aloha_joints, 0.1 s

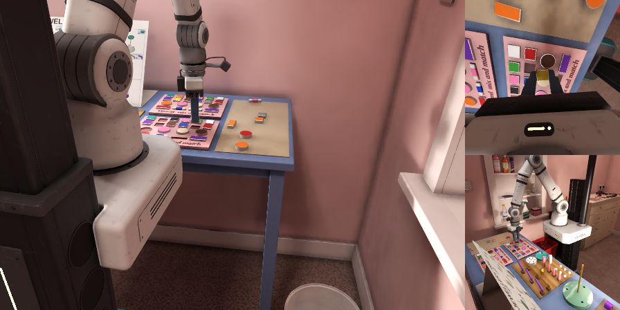R joints 9 30 130 -1 20 -115, 447 -60 840, -1 -1 -100, -95 -31 1, 25. Torso joints 499. Base. Camera -483 -346 1229, 87 16 -47, 20 -98 2
[0.149, 0.519, 2.273, -0.025, 0.357, -2.014, 0.23, 0.499, 0.000, 0.000, 0.000]

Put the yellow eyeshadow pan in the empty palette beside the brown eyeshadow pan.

[0.007, 0.530, 2.254, 0.003, 0.361, -1.816, 0.18, 0.500, 0.000, 0.000, 0.000]
